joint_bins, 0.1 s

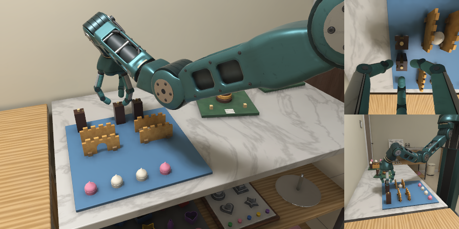R joints -12 53 60 -33 -89 -129, 665 66 97, 0 0 -100, -71 71 0, 45, tips 0 -31 152, 27 15 152, -26 15 152. Torso joints 550. Base. Camera -66 398 514, 69 -51 -52, -60 -80 0

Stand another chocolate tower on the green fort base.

128 127 125 128 131 130 77 128 128 128 128 128 128 128 128 128 128 128 128 128
